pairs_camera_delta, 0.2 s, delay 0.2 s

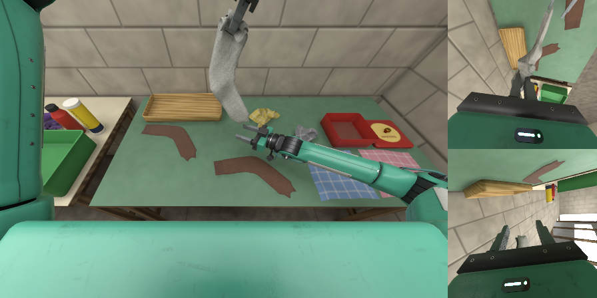R 81 -77 661, -84 -33 42, -52 70 -49, 59. L 29 -312 369, -33 16 93, -31 91 -27, 8. Base. Head 0 54. Camera 661, 0 -58 -81

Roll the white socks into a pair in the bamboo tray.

R: position x=-1 y=+0 z=+0 rotation rx=+0.0 ry=+0.1 rz=-0.1 | L: position x=+0 y=+0 z=+0 rotation rx=-0.1 ry=+0.0 rz=-0.1 grip=-3 | base forward=+0 left=+0 turn_left=+0.0
